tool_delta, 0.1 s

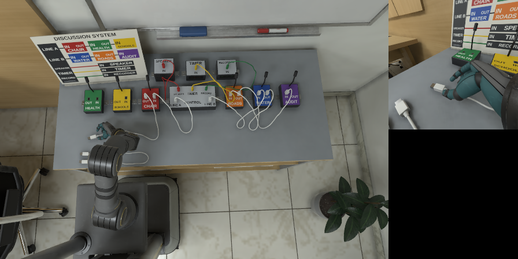R -417 1247 273, -71 67 -22, -28 1 96, 15, tips 13 20 105, 13 58 105, 6 37 62. Base. Camera 1280, 2 97 23, 100 -2 0

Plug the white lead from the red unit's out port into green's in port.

R500500526500500500501t500500500i500499500m500500500 B500500500
